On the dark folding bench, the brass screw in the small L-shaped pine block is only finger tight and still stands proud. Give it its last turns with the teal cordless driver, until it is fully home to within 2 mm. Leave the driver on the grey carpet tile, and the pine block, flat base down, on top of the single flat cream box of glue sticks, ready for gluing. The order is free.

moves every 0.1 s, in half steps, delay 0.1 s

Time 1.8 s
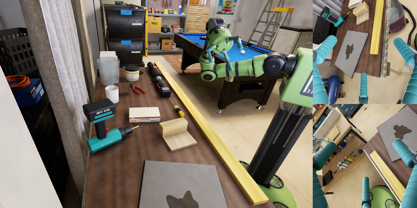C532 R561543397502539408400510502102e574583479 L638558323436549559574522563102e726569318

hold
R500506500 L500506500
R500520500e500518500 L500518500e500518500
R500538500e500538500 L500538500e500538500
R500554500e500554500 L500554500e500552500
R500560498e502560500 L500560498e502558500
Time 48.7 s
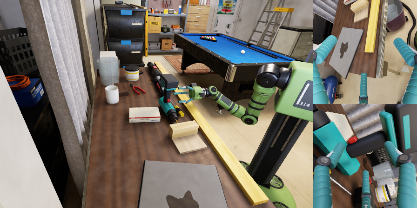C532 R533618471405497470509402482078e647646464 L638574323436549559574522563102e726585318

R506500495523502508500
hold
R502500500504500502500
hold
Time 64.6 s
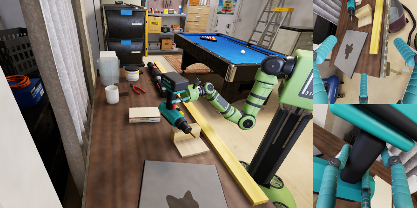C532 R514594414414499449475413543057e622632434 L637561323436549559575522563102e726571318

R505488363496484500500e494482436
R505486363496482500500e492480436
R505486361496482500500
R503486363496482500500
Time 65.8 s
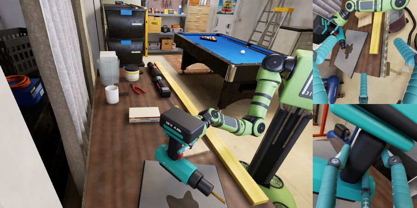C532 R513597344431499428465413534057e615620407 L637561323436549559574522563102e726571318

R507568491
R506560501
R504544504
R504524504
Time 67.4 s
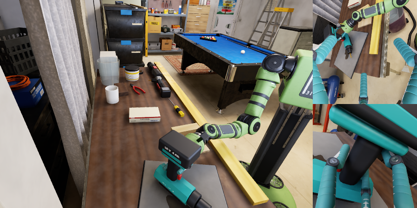C532 R514613340432498426464413535061e614623414 L638560324436549559574522563102e726571318

R502506498500500500500
hold
hold
R507502507
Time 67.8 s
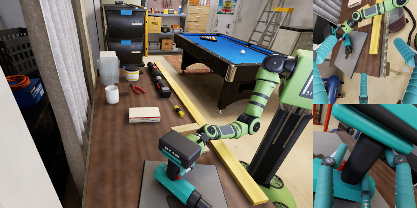C532 R514614340433499426464413535069e614624414 L638560323436549559574522563102e726571318

R514502517
R531500533
R545496548
R556482561
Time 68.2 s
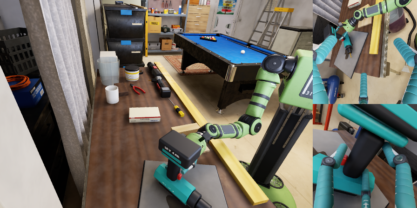C532 R517614343433499426464413534069e617625415 L638561323436549559574522563102e726571318

R556466565502500502500
R544452562506498503500
R525450558515494507500
R507460556523490512500
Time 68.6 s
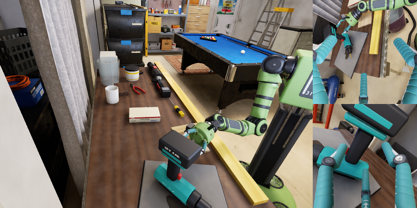C532 R526608354433500426465412532069e627629419 L638560323436549559575522563102e726571318

R495478555532486515500
R489492553536484517500
R491496551538482517500
R494498549540482516500
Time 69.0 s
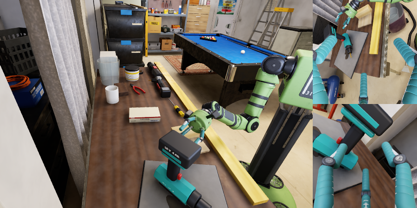C532 R526604364439509421471405512069e621631427 L638560323436549559574522563102e726571318

R498498546540482516500
R502500542542482516500
R504500542541482514500
R508502539541484514500
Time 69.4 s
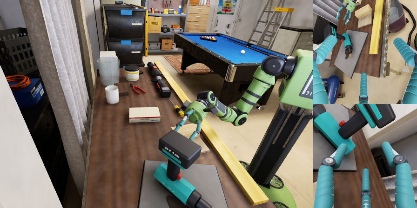C532 R526604372446523419481403485069e612630439 L638560323436549559574522563102e726571318

R510502539541484512500
R512504539541484512500
R512502539541482510510
R513504537541482510500
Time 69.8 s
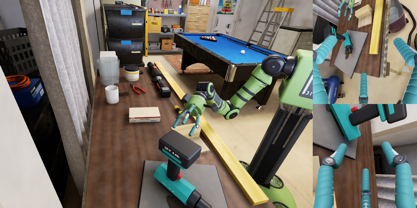C532 R527605379452539422492409460069e603627449 L638560323436549559574522563102e726571318

R515504537543484510514
R517506537543484510500
R518506539543484508500
R518504541543484508500
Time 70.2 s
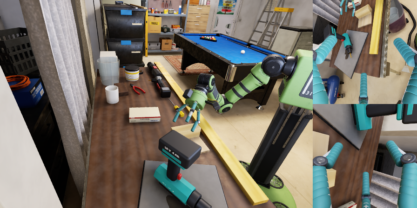C532 R530606386456556430502422437084e596622458 L638560323436549559574522563102e726571318

R516504541543486508500
R518504541543486508500
R518502541543486508500
R518502541545486506500
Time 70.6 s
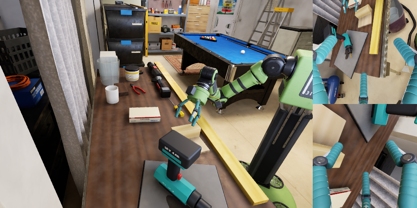C532 R533606393459570442513442420084e590615464 L638560323436549559574522563102e726571318

R518500543545486506500
R518500543545486506500e462438544
R518498545543486508500e461420556
R516496545543488508500e460404562
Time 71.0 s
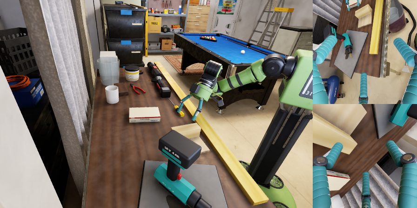C532 R536606401459582460522466408084e583607470 L638560323436549559574522563102e726571318

R516496543543488506500e463398554
R516502539541490504500e470408541
R513512533535490505500e481428530
R510520523524494504500e492460519
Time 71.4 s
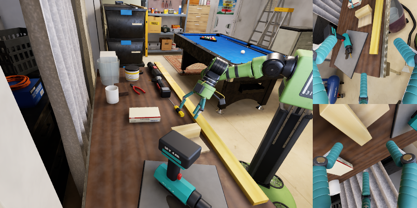C532 R539606408458588479529491405084e577590480 L638560323436549559574522563102e726571318

R505524514514496503500e499486510
Re500496504
R500510502
hold
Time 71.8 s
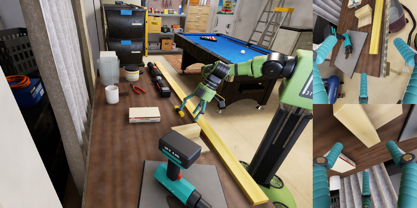C532 R540610411457589486532500405084e576585483 L638560323436549559574522563102e726571318

hold
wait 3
R496502500
R494504501
hold
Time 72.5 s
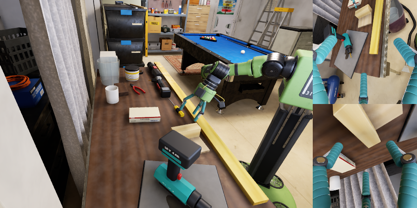C532 R540610411457589486532500405084e576585483 L638560323436549559574522563102e726571318

hold
hold
R498512498
R496528498
R490554497
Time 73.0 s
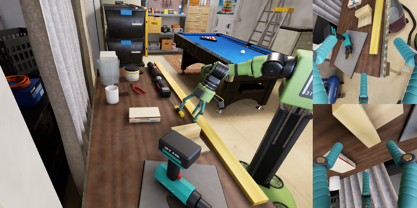C532 R539611411457589486532500405084e576586483 L638560323436549559574522563102e726571318

R484572495
R484584495
R484582495
R488570495
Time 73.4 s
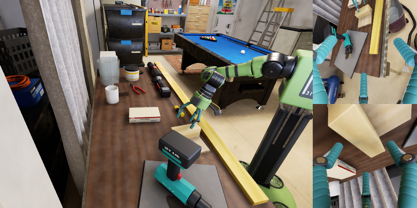C532 R537622410457589486532500405084e578589483 L638560323436549559574522563102e726571318

R492556497
R496538498
R498526498
hold
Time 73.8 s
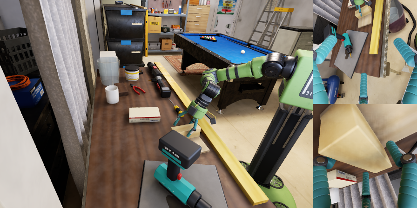C532 R535633409457589486532500405084e580593483 L638560323436549559574522563102e726571318

hold
R500500500
R500500500500500500460
R500500500500500500460
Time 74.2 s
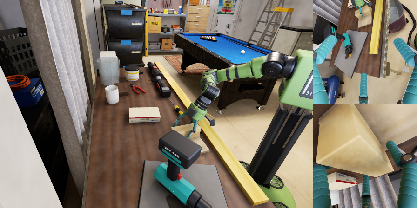C532 R535635409457589486532500405084e581593483 L638560323436549559574522563102e726571318

R500500500500500500460
R500500502500500500469
hold
R500490502
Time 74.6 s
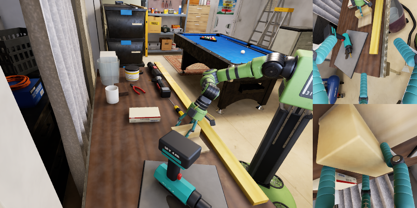C532 R535635409457589486532500405064e581593483 L638560323436549559574522563102e726571318

R500478502
R500456500
R500438496
R502438498
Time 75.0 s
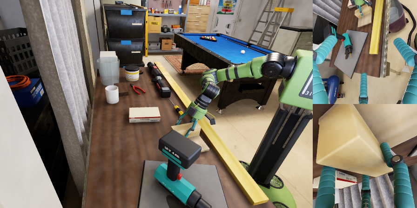C532 R535632410457589486532501405063e580592483 L638560323436549559575522563102e726571318

R502452500
R500470500
hold
hold
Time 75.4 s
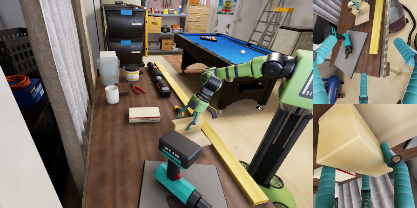C532 R535624409457589486532501405063e578590483 L638560323436549559574522563102e726571318

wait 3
R502494500
R504494500498500498500
hold
hold
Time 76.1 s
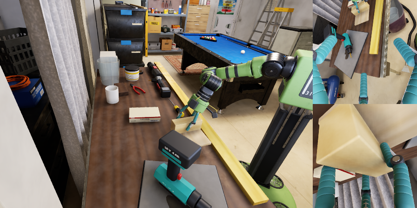C532 R535623409457589486532500405063e578589483 L638560323436549559574522563102e726571318

hold
R489496511498502500500e503496506
R474494524
R450492549498506500500
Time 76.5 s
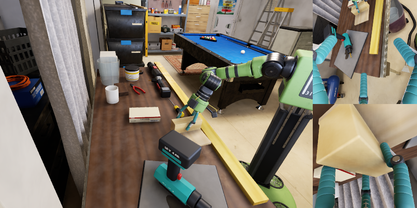C532 R534623410457589486531500405063e578589483 L638560323436549559574522563102e726571318

R432492567498508500500
R415490582500510500500
R408490589500510500500
R404488593500510502500
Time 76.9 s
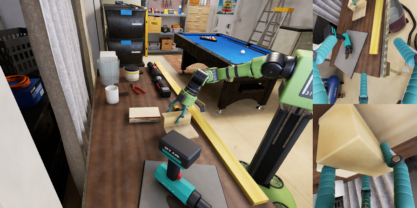C532 R521623422457589487527499404063e581591486 L638560323436549559574522563102e726571318

R404488593498512502500
R404488593498512502500e492482503
R404488593498512500500
R402486591500510500500
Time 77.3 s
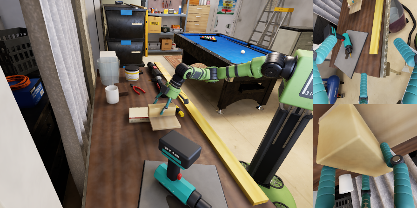C532 R504622438456589489521499402063e582590487 L638560323436549559574522563102e726571318

R404488589500510502500
R413494580500508502500
R428504569498508502500
R450514547498506502500
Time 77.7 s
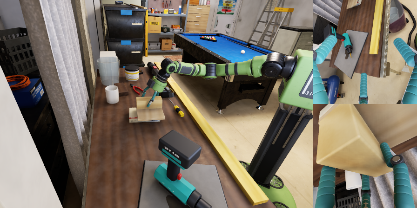C532 R488622454456590492515498401063e577584485 L638560323436549559574522563102e726571318

R472520527
R489518509
R496510502
hold
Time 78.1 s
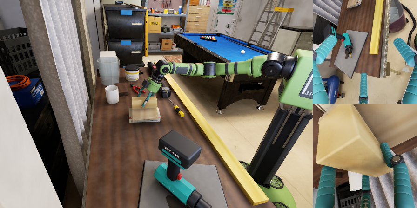C532 R482626459455589493513498401063e575582483 L638560323436549559574522563102e726571318

hold
hold
R502502500500500500521
hold
hold
